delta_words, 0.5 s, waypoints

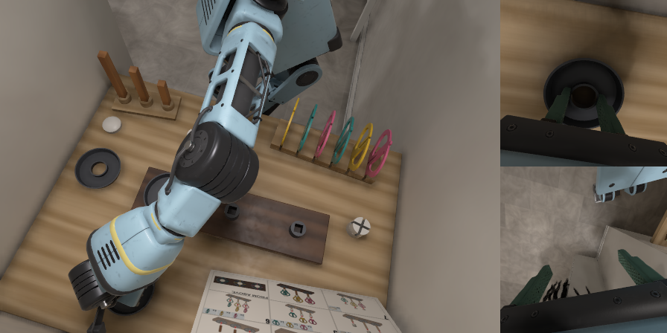R -258 435 1051, 0 100 0, 19 0 -98, 110. L -228 805 22, -1 100 -1, -93 -1 36, 44. Base. Camera 834, 6 92 38, 100 -7 0

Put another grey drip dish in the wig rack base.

R right 0 L right 115 up 127 away 89 tipaway 1 ccw 24 close 10 B500500500
